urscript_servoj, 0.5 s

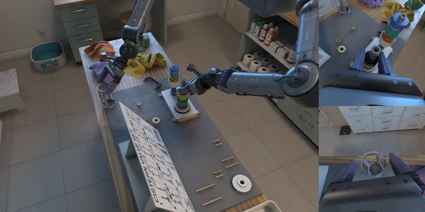R joints 74 17 -123 61 -12 -25 -58, 713 -121 927, 72 13 -68, 17 -98 0, 94. L joints 58 51 -113 117 1 -23 -122, 370 57 943, 37 -64 -68, -87 -50 0, 38. Torso joints 651. Base. Camera 741 789 1697, -22 -65 -73, -94 35 -2
servoj([1.3002, 0.2970, -2.1441, 1.0624, -0.2055, -0.4360, -1.0140]) # right
rq_move(1) # right
servoj([1.0089, 0.8862, -1.9742, 2.0429, 0.0153, -0.4031, -2.1273]) # left
rq_move(152) # left
set_torso([0.651])
set_base([0.000, 0.000, 0.0000])

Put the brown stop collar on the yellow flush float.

rq_move(87) # right
servoj([1.0122, 0.8846, -1.9732, 2.0429, 0.0031, -0.4076, -2.1188]) # left
rq_move(103) # left
set_base([0.000, 0.000, 0.0002])
